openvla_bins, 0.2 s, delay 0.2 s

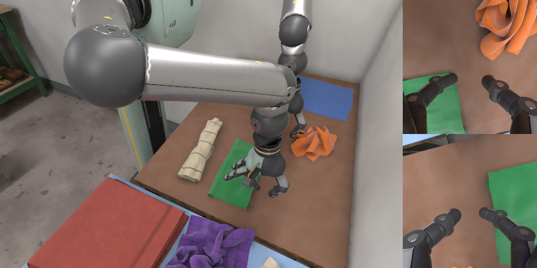R 168 146 635, 12 76 63, -81 -29 50, 23, tips 0 -21 145, 23 102 129, 0 20 146, -23 102 129. L 275 -9 786, 11 81 58, 79 28 -55, 31, tips 0 25 145, 23 -99 132, 0 -24 146, -23 -100 131. Base. Camera 1429, -2 -71 -70

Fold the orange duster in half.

131 117 136 129 141 140 40 128 127 129 128 129 127 128 130 129 128 129 128 134 116 136 136 147 138 63 128 128 128 128 128 128 128 128 128 128 128 128 128 128 128
